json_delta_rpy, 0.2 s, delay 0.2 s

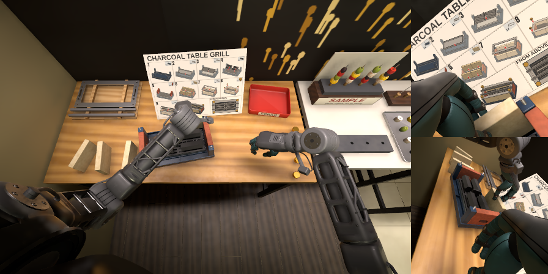R 514 3 163, 2 2 -100, -17 99 1, 20, tips 15 29 124, 24 65 125, 6 64 125, -10 40 66. L 488 326 119, 1 5 -100, -68 -73 -4, 17, tips 15 -27 125, 24 -58 126, 7 -59 126, -10 -43 56. Base. Head 35 66. Camera 208 34 825, 33 23 -91, 58 -81 0

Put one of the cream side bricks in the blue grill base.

{"left": {"position": {"x": 1.8, "y": 1.7, "z": -2.8}, "grip": 0.02}}
